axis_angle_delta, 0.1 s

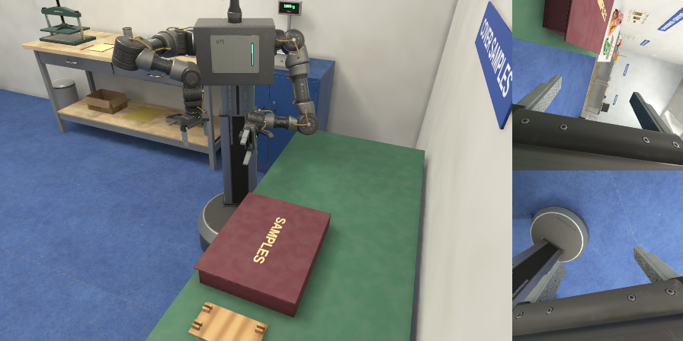R 391 -169 1003, -1 -1 -100, 77 -64 0, 110. L 485 39 985, 94 -24 -26, 25 -7 97, 110. Base. Camera 1766 56 1752, -83 2 -56, 2 100 0

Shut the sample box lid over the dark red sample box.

done
